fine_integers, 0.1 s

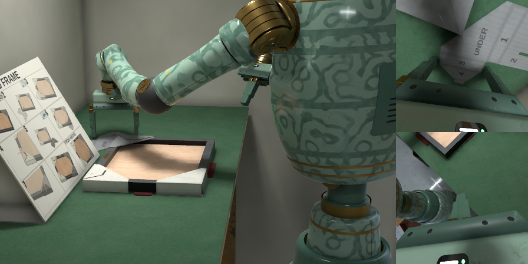R 397 13 91, -15 63 -76, 97 24 0, 0. L 555 364 18, 0 0 -100, 57 82 0, 110. Base. Camera -1063 1212 570, 78 -55 -29, -58 -82 0
39678,1285,9118,-15629,-19918,-5723,0,55530,36365,1818,9424,29967,8,10961,0,0,0

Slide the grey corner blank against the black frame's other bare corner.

39694,1280,9108,-15625,-19914,-5729,0,55453,36382,1109,9414,29948,14,11000,-19,7,-6
